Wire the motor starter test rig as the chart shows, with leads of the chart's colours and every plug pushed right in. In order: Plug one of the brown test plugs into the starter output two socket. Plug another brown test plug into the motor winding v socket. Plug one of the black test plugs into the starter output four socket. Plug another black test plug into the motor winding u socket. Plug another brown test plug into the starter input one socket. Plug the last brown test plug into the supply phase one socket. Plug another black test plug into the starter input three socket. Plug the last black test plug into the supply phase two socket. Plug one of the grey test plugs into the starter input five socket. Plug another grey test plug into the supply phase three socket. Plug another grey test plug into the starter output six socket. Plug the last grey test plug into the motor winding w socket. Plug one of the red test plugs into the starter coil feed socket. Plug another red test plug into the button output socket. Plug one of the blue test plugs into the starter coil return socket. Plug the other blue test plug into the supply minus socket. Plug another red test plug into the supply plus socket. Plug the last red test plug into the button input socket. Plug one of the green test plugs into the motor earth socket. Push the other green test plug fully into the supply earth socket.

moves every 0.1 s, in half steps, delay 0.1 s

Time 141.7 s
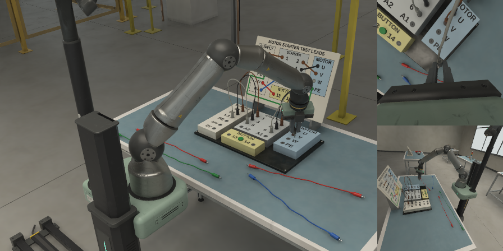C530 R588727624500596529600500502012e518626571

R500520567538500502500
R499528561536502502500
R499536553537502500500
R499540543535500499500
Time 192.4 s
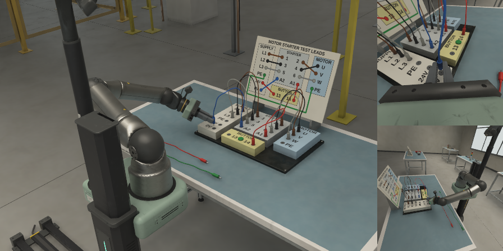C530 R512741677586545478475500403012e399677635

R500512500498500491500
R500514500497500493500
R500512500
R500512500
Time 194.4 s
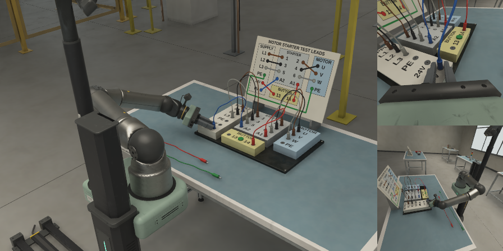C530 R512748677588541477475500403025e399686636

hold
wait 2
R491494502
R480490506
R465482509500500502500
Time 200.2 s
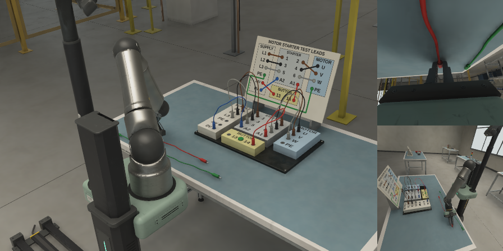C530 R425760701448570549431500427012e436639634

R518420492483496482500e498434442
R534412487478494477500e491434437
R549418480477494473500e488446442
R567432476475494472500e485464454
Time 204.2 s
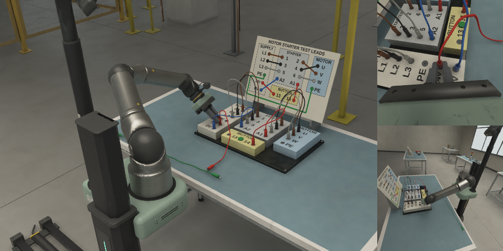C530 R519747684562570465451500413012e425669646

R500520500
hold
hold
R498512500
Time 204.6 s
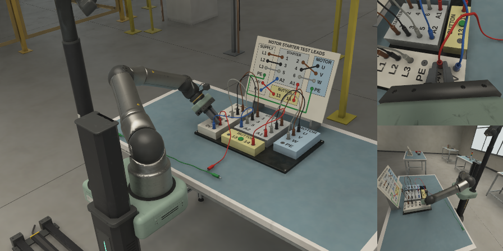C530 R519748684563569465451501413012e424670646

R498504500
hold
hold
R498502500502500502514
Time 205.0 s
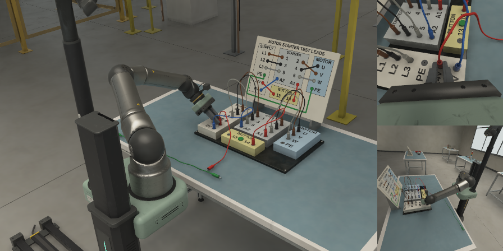C530 R519748684562570465451501413012e424670646

R498502500500502502508
hold
R502500500500500500500
R500500500
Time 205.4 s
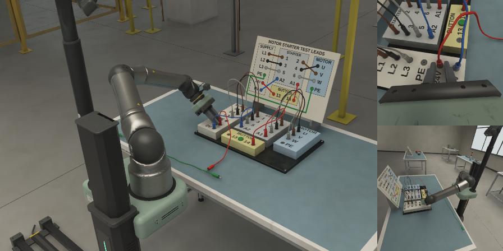C530 R519748684562570464450500413020e425670646

hold
hold
hold
R493494503
R486484507
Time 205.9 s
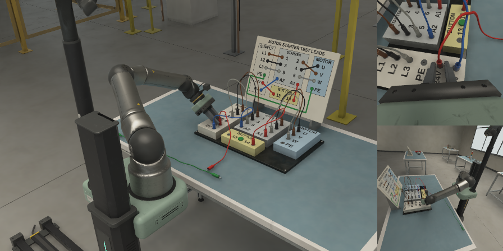C530 R519748684562570465450500413020e425670646

R474468515502498502500
R465458521503496505500
R458452522506488510500
R457448521509480516500
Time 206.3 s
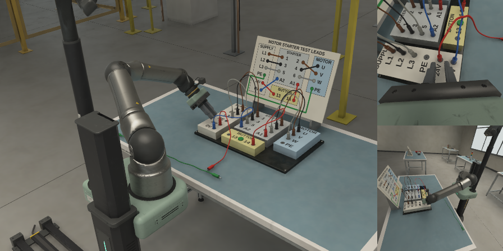C530 R512741688561572468453501412020e422665644

R453446518507476522500
R452450512509474524500
R449458499509474526500
R447464482507474526500
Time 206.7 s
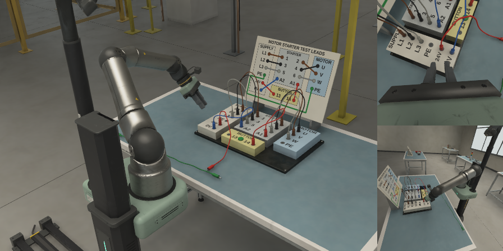C530 R502729691552584484470501405020e421648635

R451480463505474526500
R460494446505474526500e518422436
R473504437502474527500
R484508431500476527500
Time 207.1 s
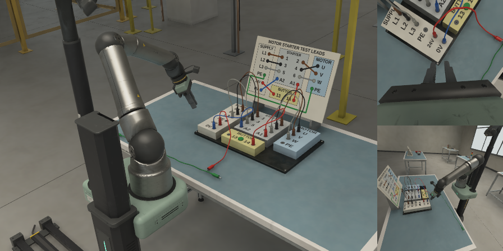C530 R492726682537593497490501401020e424629621

R497508430500476527500
R505506429500474529500
R515504430498474528500
R522506429496474528500
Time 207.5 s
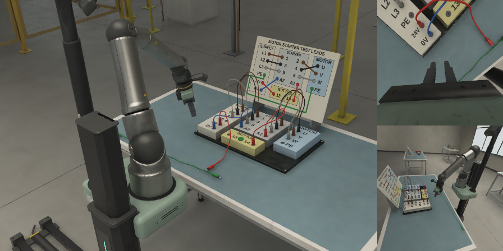C530 R492727666517598502510501400020e437615609

R523506431494476527500
R527506434492476527500
R529506435492474527500
R532506435490474527500
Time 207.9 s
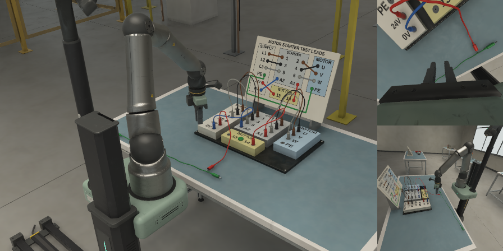C530 R497729651497600499528500404020e452610602

R534506436488474526500
R536510438489474524500
R537516441489476524500
R537522443487476524500e544532540
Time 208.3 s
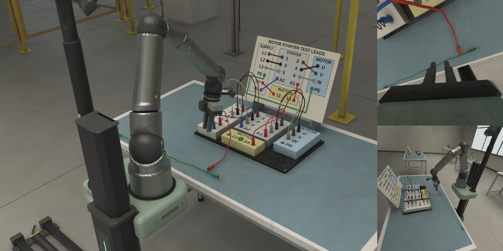C530 R505731637479597489547500412020e463611603

R533532450483474523500
R527540459483474523500
R520544472483476521500
R512542484484478519500
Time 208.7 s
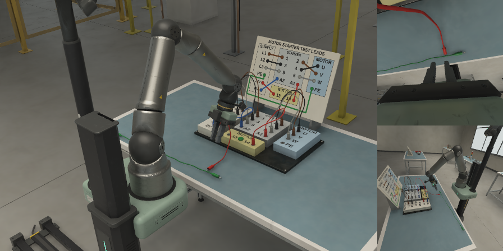C530 R512738627466590473563500422020e474619613

R505530495487484514500
R502518498492490507500
R500508500495494503500
hold
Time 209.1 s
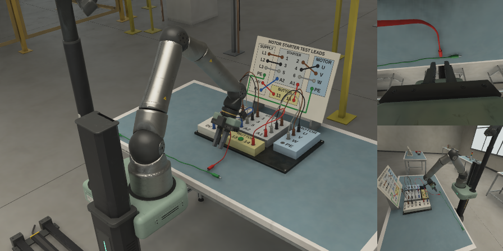C530 R513744626461584461571500429020e479628621

hold
hold
R488512487495500505506
R477526475487500512500
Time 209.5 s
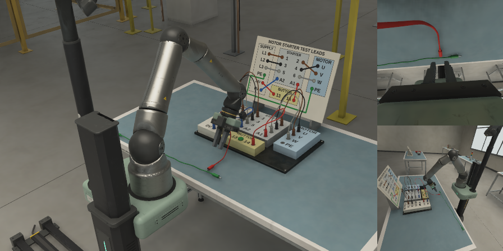C530 R512744626461583460571500430021e480629622

R470544469484500517500
R470556467482498519500
R477556475487498514500
R486548487
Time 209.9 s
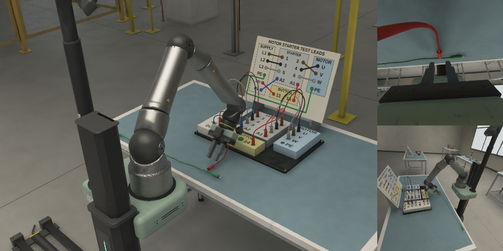C530 R506754619452572450572500431026e484637628

R493534494500500502500
R498520498
R500510500
hold
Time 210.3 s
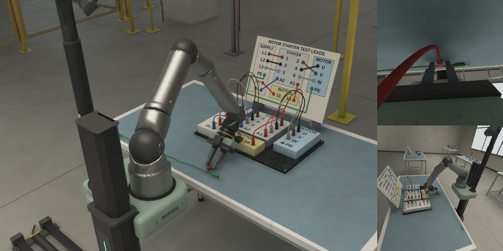C530 R505761618451571449572500431026e487643631

hold
hold
R500498500500500500474
hold
R500500500
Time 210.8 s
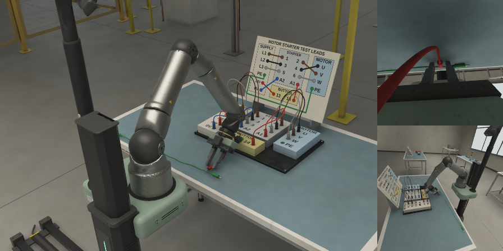C530 R505761618451571449572500431019e487644631

hold
hold
hold
R502492502
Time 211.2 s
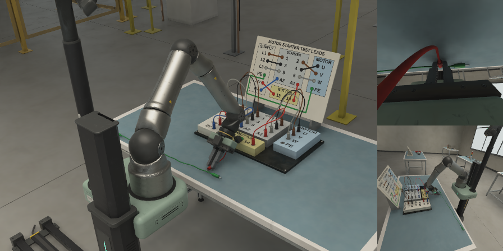C530 R505761618451571449572500431012e487644631

R503480503503500497500e487484495
R505460505508500490500
R505444507516500483500
R507436508523500478500
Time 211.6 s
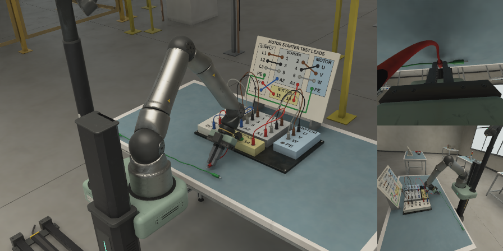C530 R505756619453574452572500431012e484639629

R508434510525500477500
R509434514526500475500
R510434519526500475500
R513440525526500475500
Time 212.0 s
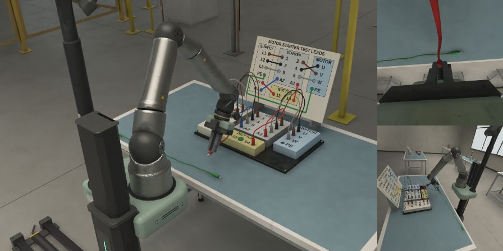C530 R507742621468589467572500430012e474620614

R515448534526502475500
R517462543526502473500
R520476549526500473500
R521486554526500473500
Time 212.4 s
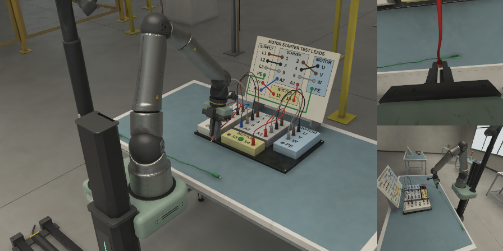C530 R510731628486598486571500430012e466609599

R519488553526500475500
R515490552528500475500
R515494554528500473500
R517498553526500473500
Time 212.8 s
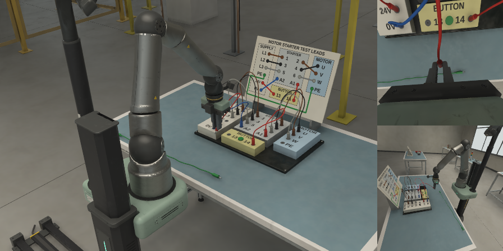C530 R515728640506600506571500430012e463606593

R522502552526500473500
R524510548526500473500
R527514545528500473500
R528520539528500473500
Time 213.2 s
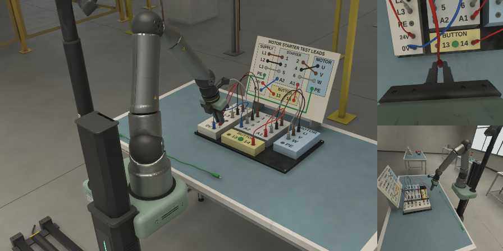C530 R519729651526593526571500430012e461606594

R531524535526500473500
R527530528524500474500
R520534523524500476500
R511534515520500484500e549528531
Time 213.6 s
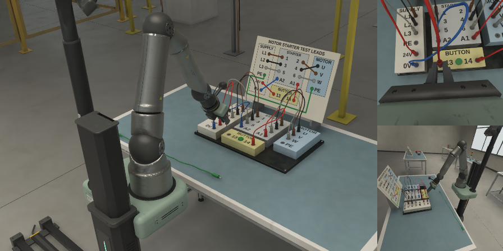C530 R525734659543580543571499429012e470609598

R505530507512500490500e537526526
R502522502505500495500
R500514500
R502506500
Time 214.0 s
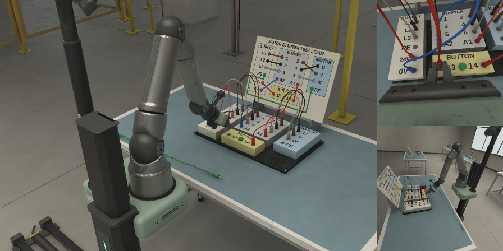C530 R527740661550571550571500429012e478615604

hold
hold
hold
R498508500502500498500
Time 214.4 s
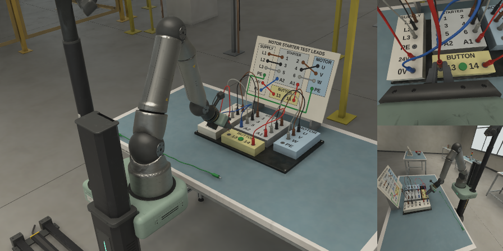C530 R527741661550571550571500429012e479615605

R496516499
R496516499
R498512500
R500512500
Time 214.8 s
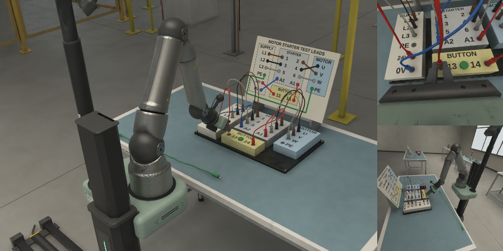C530 R526743661551570551571500429012e480617607

R502512500
R500514500
R500518500
R500522500
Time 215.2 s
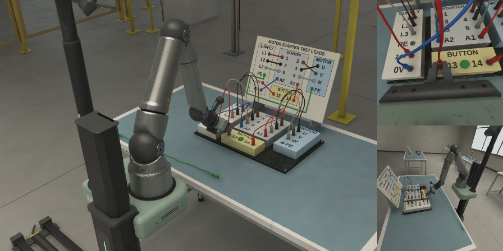C530 R527746661551569551571500429012e481619609

R500522500
R500524500
R500520500
hold
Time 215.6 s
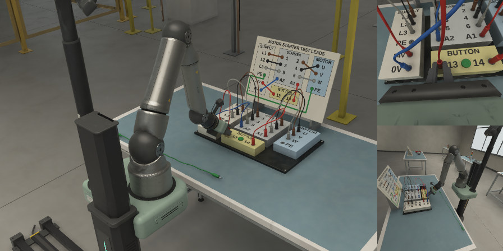C530 R527748661552568552571500429012e483621611

hold
R498510498
R498504498
hold
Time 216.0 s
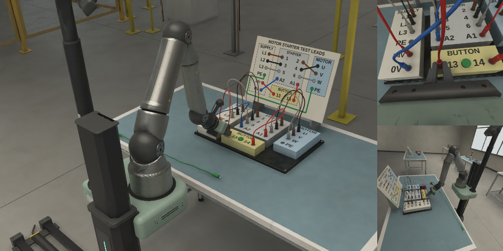C530 R527748661551568552571500429012e483621611

R498502500
hold
hold
R498502498500498502514
R498502498500498502508
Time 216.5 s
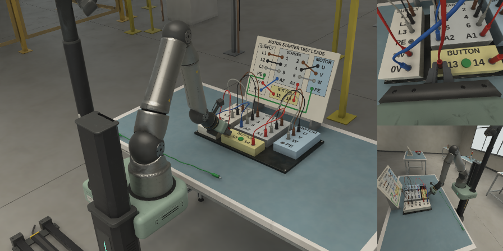C530 R527748661551569551571500429012e482620611

R500502500
hold
hold
hold
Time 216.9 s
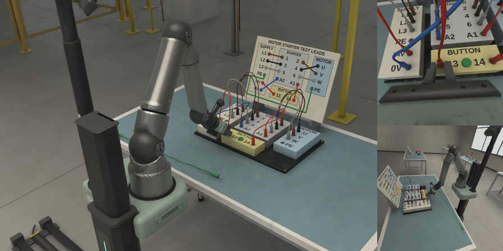C530 R526748661550570551571501430020e483620610

R497494497
R493488492
R487482485498500500500
R482474480496496501500
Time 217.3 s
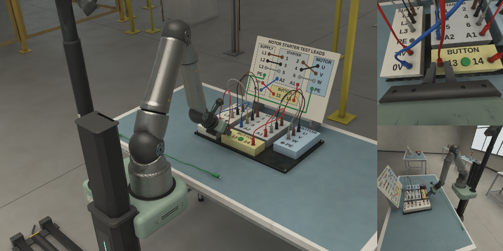C530 R525747660550570551571500430020e482619609

R478468479490488508500
R478468477484482515500
R478468477480478518500
R476468476478474518500
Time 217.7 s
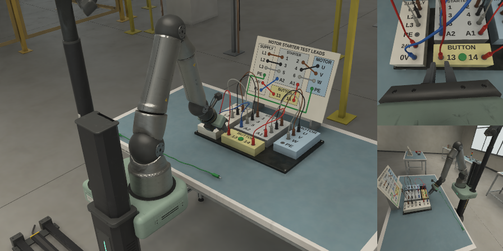C530 R521740655539578549578500437020e478612599

R478466477476474515500
R479468475474474515500
R479468473475474513500
R482470471475472513500
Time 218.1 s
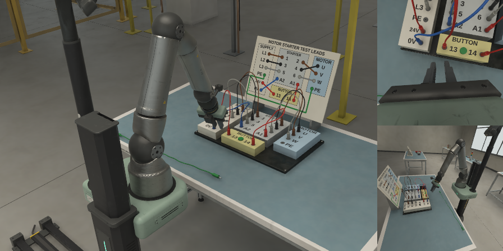C530 R516733650521589540589500454020e478606584

R480472471475472511500
R480476469475472511500
R479482465474472509500
R482488461474472507500
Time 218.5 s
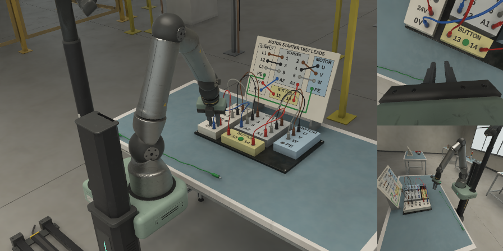C530 R511727643507597525596500474020e479604574

R484492460474472505500
R485496458474472505500
R487502458473472502500
R489504457473472500500
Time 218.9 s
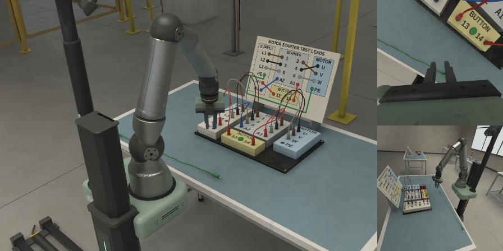C530 R508725634500600506600500495020e477603573

R489508457474470498500
R489510457476470497500
R488514459476470497500
R489516457475470494500
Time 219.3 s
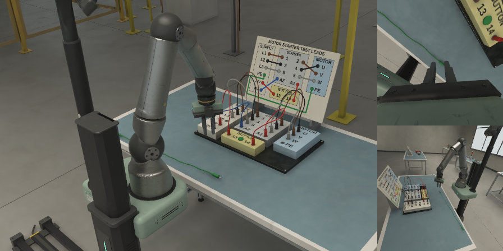C530 R505727624503599488598499518020e477604574

R488518459477470493500
R488520463477470491500
R489528467477470491500
R491536476479470491500
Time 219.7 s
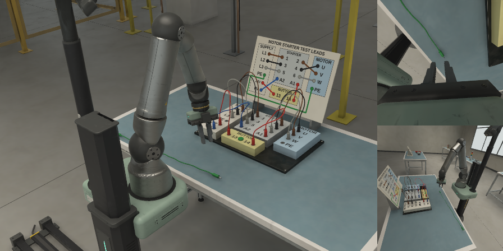C530 R503732615513595472592499540020e478604578

R494540482480470489500
R494540489480470488500
R497534495483470486500
R498528498486472487500
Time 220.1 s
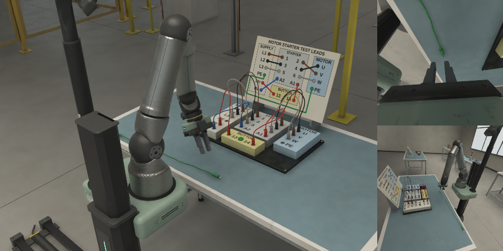C530 R502740612528588463580500560020e483609588

R498520500490478490500
R500512500493486494500
R500506500
R500502500
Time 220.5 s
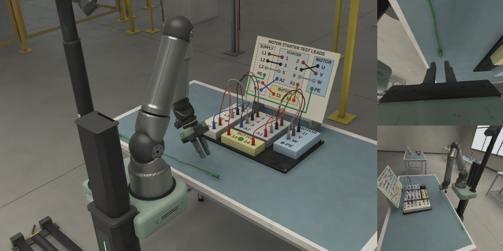C530 R501744612539584461570500571020e485613596

hold
hold
R513512488493498492506
R524526474486496487500
R532544468483496482500
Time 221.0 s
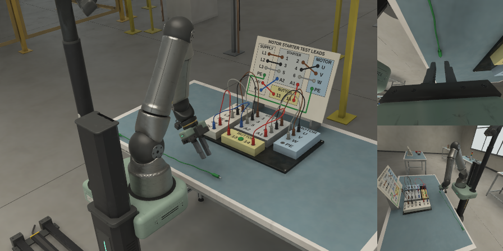C530 R503745611541582460570500571023e486614598

R534554466483496482500
R525554477488498487500
R513548486493500492500
R506534493
